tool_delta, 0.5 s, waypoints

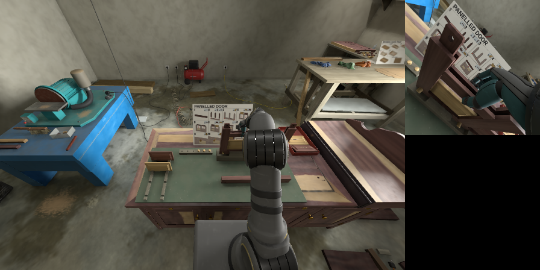R 220 562 572, -2 100 -6, -2 6 100, 19, tips 13 25 105, 19 56 104, 3 56 103. Base. Head 0 45. Camera 806, 0 71 71, 100 0 0

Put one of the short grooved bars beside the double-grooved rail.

R499503545500500500485t500515496i500493498m501494498 B500500500
